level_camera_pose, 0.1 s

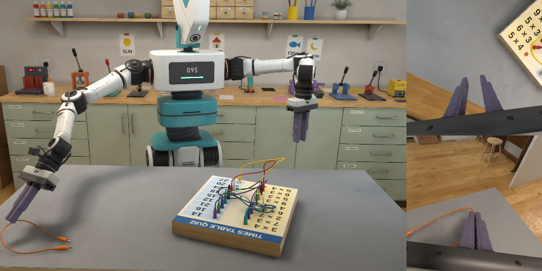R -575 587 1004, -38 63 -67, -86 3 52, 2. L 387 459 1413, 0 100 0, -82 0 -57, 28. Base. Camera 660, 0 30 95, 100 -1 0
R356647501462563433414503552002 L597615603500600500418500443028 B500500500

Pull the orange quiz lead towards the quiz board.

R359636503465568436415506553000
